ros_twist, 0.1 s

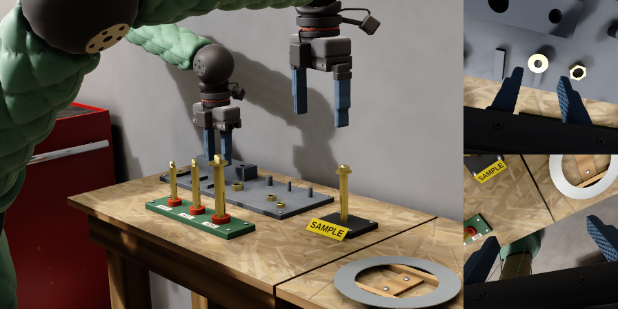R 620 -417 250, 0 0 -100, 0 -100 0, 110. L 655 64 61, 0 0 -100, 25 -97 0, 44. Camera -20 -1440 506, 41 87 -26, 90 -44 -5

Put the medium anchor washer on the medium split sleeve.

right_twist: {linear: {x: 0.001, y: -0.004, z: -0.002}, angular: {x: 0.00, y: 0.00, z: 0.00}}
right_gripper: {position: 0.110}
left_twist: {linear: {x: 0.007, y: -0.001, z: -0.065}, angular: {x: 0.00, y: 0.00, z: 0.00}}
left_gripper: {position: 0.044}
